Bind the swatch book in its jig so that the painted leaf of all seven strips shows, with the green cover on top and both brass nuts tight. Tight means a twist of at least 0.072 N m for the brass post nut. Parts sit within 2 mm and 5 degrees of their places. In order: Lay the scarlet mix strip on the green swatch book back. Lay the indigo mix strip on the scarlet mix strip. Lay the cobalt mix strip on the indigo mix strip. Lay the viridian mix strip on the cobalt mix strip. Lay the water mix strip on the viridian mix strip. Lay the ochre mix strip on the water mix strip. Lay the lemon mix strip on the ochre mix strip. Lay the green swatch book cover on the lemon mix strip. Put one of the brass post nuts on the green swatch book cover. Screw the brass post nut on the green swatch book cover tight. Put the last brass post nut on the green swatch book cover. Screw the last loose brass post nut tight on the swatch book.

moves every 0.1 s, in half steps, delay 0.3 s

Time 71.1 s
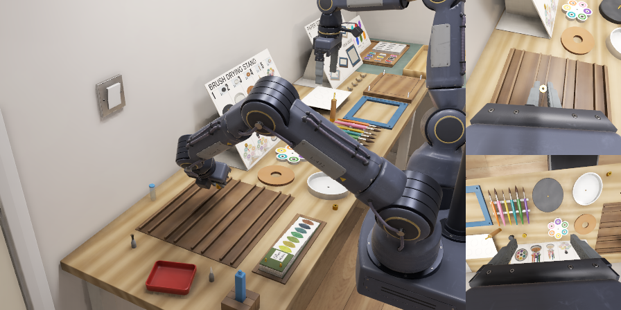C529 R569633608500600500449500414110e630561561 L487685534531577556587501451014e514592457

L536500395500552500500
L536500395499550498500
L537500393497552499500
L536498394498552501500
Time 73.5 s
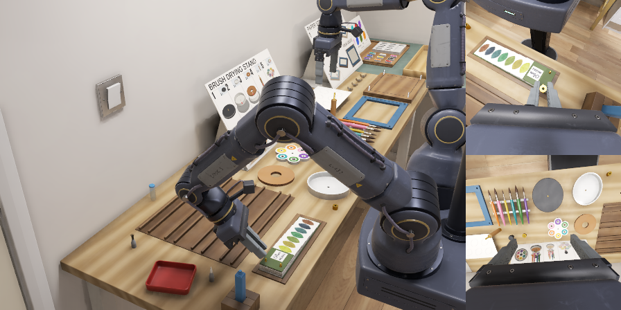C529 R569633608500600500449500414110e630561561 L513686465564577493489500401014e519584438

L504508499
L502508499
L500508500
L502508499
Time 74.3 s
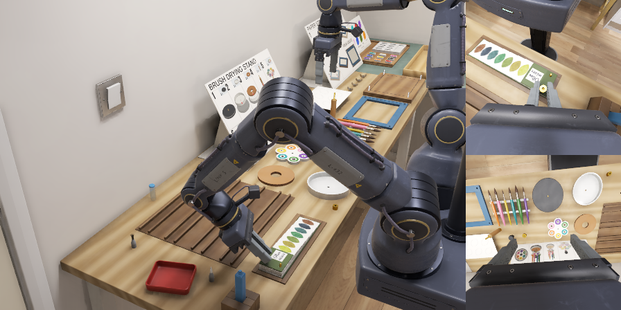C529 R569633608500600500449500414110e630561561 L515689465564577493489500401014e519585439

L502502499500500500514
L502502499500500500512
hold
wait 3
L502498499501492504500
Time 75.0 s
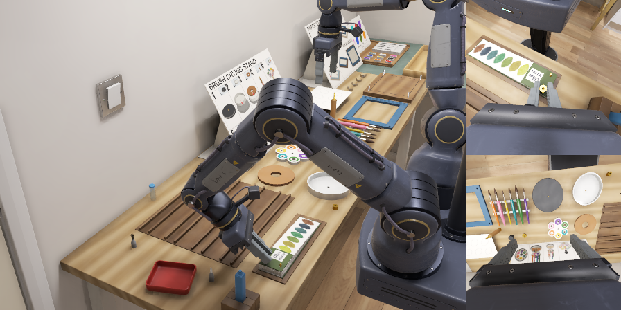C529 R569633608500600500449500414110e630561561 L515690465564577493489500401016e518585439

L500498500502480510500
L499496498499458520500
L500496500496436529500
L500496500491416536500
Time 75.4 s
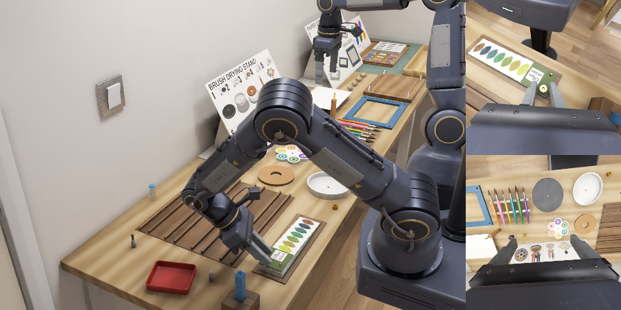C529 R569633608500600500449500414110e630561561 L515690465563578496493500400026e520584437

L498498501485406538500
L496500500479404538500
L497502499474410532500
L497502499471416524500
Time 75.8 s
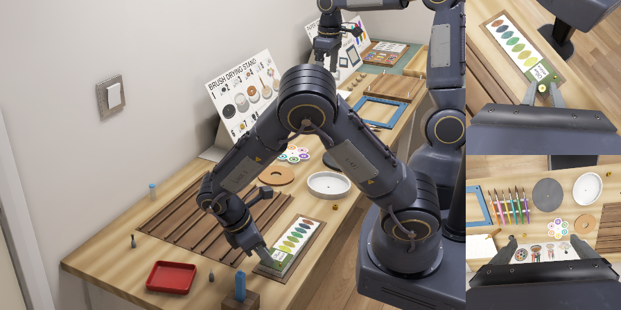C529 R569633608500600500449500414110e630561561 L515690465545588515534499406026e529575432

L498502501469418519500
L498502501471428514500
L500502500478448509500
L499502498485466506492
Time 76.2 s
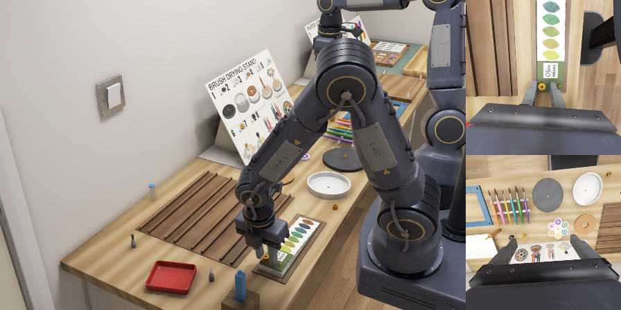C529 R569633608500600500449500414110e630561561 L514690465508599514589499455026e544565436

L501502497493484503500
hold
hold
L502500499500500500492
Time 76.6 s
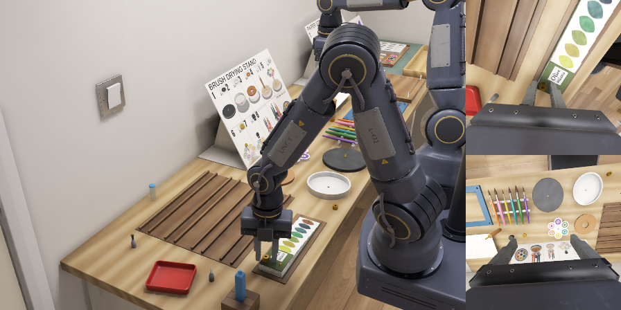C529 R569633609500600500449500414110e630561561 L514691466500600501599500486026e546564444

hold
L502498499500500500494
hold
L502498499502500499494
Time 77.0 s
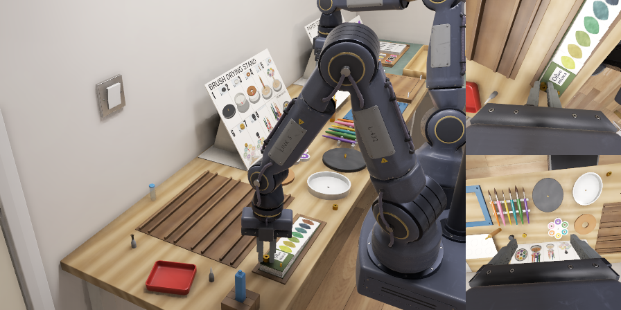C529 R569633608500600500449500414110e630561561 L514691465499600500599501489014e546564445

hold
hold
L502500499500546500500
L502502499500594500500
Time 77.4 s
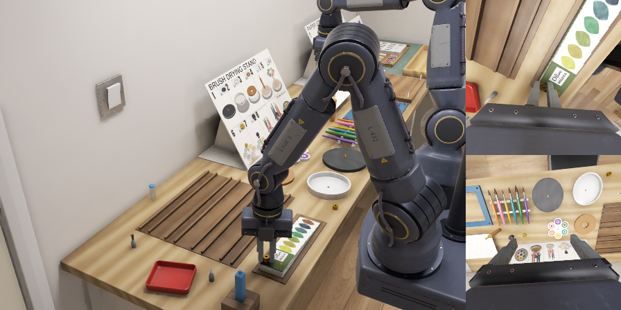C529 R569633608500600500449500414110e630561561 L514691465500600500599500489014e546564445

L502502499500614500500
L502502499500616500500
L502502499500616500500
L502502499500614500500
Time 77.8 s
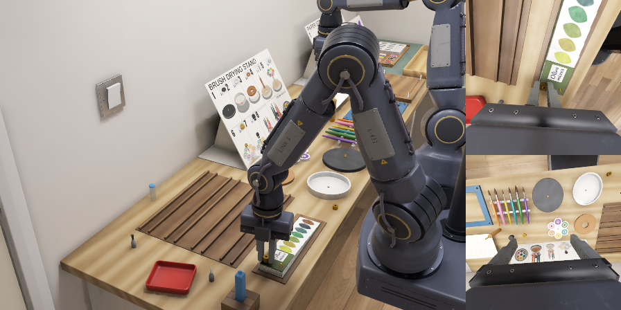C529 R569633608500600500449500414110e630561561 L514691465500600500591500458014e545564443

L502502499500616500500
L502502499500616500500
L502502499500616500500
L501502497500614500500
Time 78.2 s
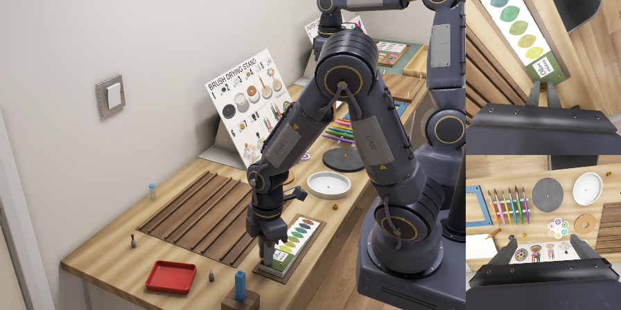C529 R569633608500600500449500414110e630561561 L514691466500600500528500404014e543565437

L501502497500614500500
L501502497500614500500
L501502497500614500500
L501502497500616500500
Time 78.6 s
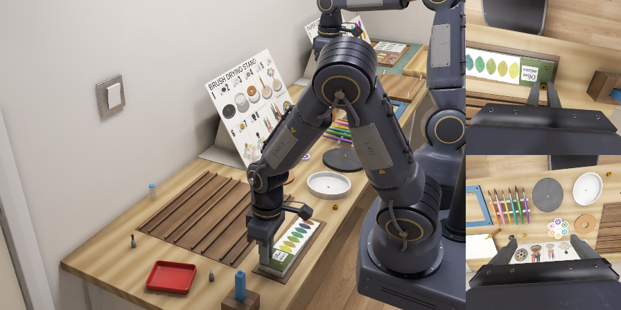C529 R569633608500600500449500414110e630561561 L514691466500600500446500416014e542567433

L501502497500614500500e489512478
L501502497501616502500
L501502497501616502500
L501502497500616500500
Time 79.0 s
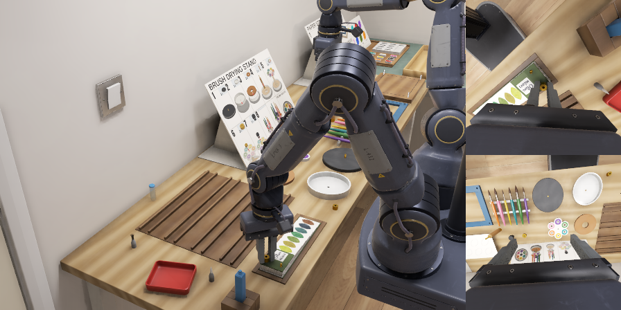C529 R569633608500600500449500414110e630561561 L514691466500600500401500483014e540568429

L501502497498616501500
L501502497500614500500
L499502498500614500500
L499502498500616500500
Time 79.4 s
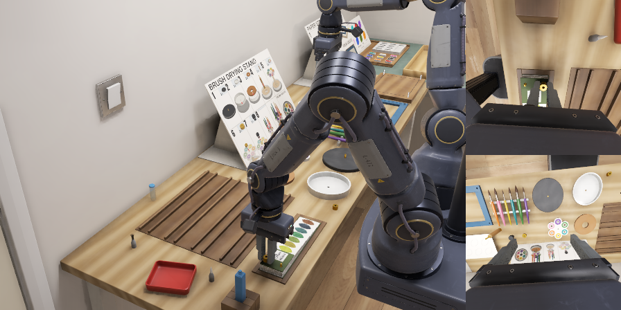C529 R569633608500600500449500414110e630561561 L514691466500600500430500571014e539571424

L499502498501616502500
L499502498501616502500
L499502498500616500500
L501502497500606500515
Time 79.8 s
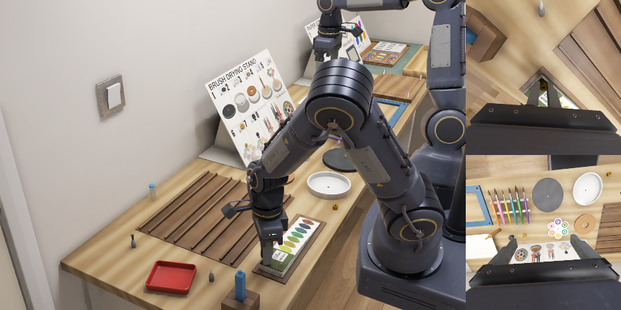C529 R569633608500600500449500414110e630561561 L514691466500600500506500600014e537573421

L502502499500568500507
hold
hold
hold
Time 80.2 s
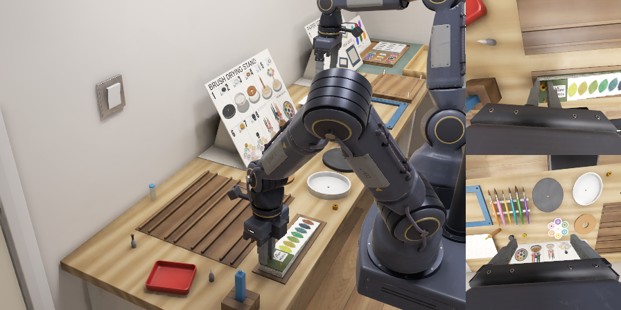C529 R569633608500600500449500414110e630561561 L514691465500600500571500570014e536574418

hold
hold
hold
L499498498500494500500
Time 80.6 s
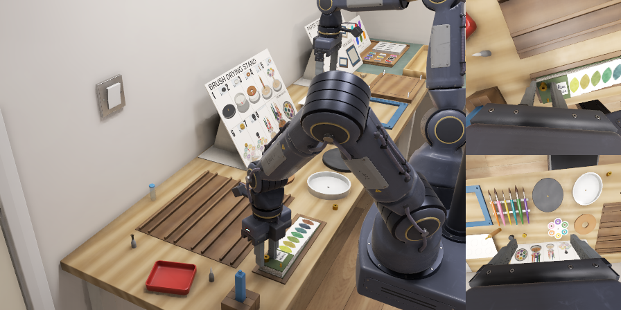C529 R569633608500600500449500414110e630561561 L514692465500600500578500563029e536575418

L499498498500454500500
L502500499500412500500e504494509
L502500499501390502500
L502498499500386500500
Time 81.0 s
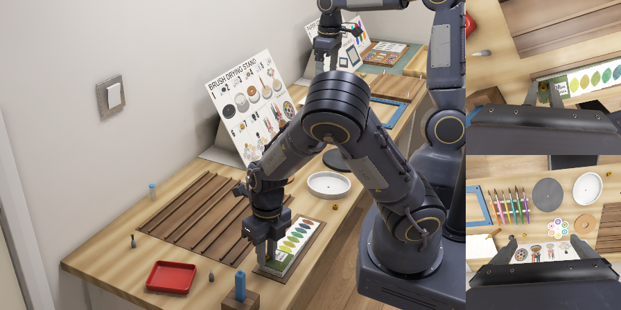C529 R569633608500600500449500414110e630561561 L514692465500600500577500564021e536575418

L502498499500384500500
L502498499500386500500
L502498499500384500500
L502498499500386500500
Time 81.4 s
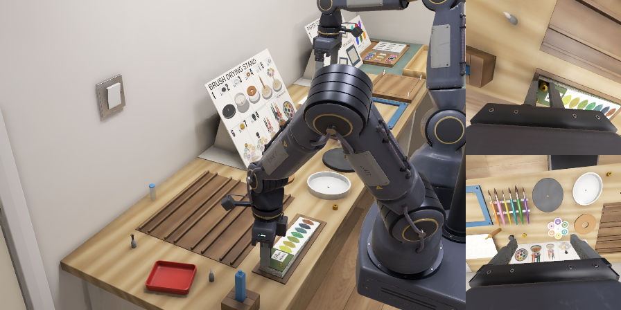C529 R569633608500600500449500414110e630561561 L514692465500600500504500600021e538572422

L502500499500386500500
L502500499500388500500
L502498499500384500500
L502498499500384500500
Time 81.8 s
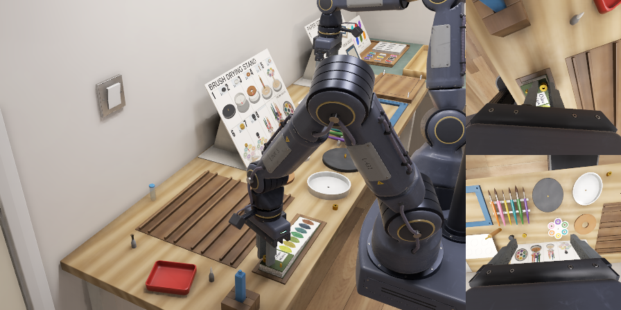C529 R569633608500600500449500414110e630561561 L514691465500600500428500569021e539570425

L502498499500386500500
L502498499500386500500
L500498500500384500500
L502500499500384500500
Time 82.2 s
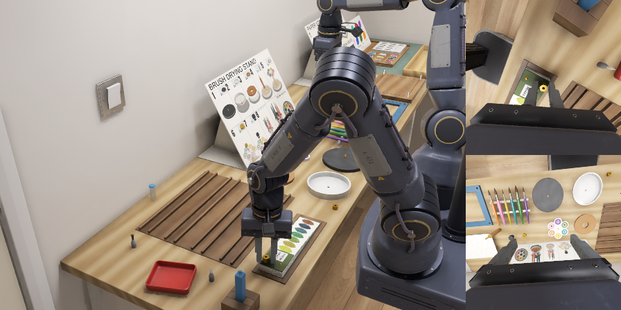C529 R569633608500600500449500414110e630561561 L514691465500600500400500502021e540569428

L502500499500386500500
L502498499500386500500e503496512
L500498500500386500500
L502500499500386500500
